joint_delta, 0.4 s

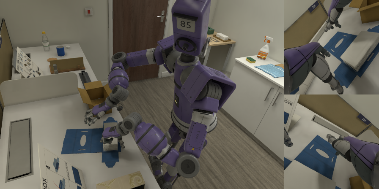R joints 82 34 -93 115 28 -87 95, 456 -69 953, 3 -1 -100, 98 -17 3, 0, tips 64 96 80, 25 118 108, 4 84 111, -15 120 109. L joints 36 35 -36 122 33 -78 18, 415 87 947, -1 0 -100, -85 53 0, 70, tips 15 12 123, 15 -103 125, 6 -43 75, -10 -40 66. Torso joints 513. Base. Camera 539 805 1769, -28 -77 -57, -95 29 8

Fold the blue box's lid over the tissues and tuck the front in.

R498455515383512558455500t500499500i501509499m500500500r500508499 L481499493480484532491476t500485501i500518493m500500500r500501500 B500500500
